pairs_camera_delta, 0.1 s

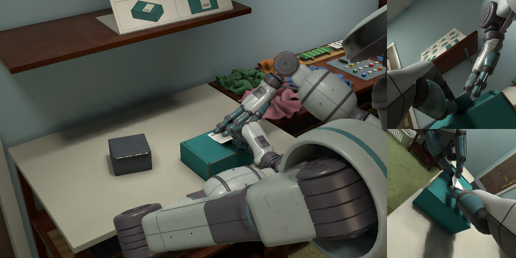R 190 -1 1684, -15 75 65, -82 27 -51, 39, tips 73 128 92, 36 182 114, 6 193 121. L 132 29 1532, -49 6 87, 30 95 11, 0, tips 22 -51 152, 25 -67 155, 9 -56 78. Base. Camera 1732, -2 -85 -52

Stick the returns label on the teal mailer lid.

R: position x=+0 y=+6 z=+4 rotation rx=+1.8 ry=+1.3 rz=-2.3 grip=-15 thumb thumb_x=+0 thumb_y=+0 thumb_z=+0 index index_x=+5 index_y=-7 index_z=+8 middle middle_x=+2 middle_y=-6 middle_z=+7 | L: position x=-1 y=+0 z=+0 thumb thumb_x=+2 thumb_y=-7 thumb_z=-2 index index_x=+2 index_y=+7 index_z=-3 middle middle_x=+0 middle_y=+0 middle_z=+0 | base forward=+0 left=+0 turn_left=+0.0
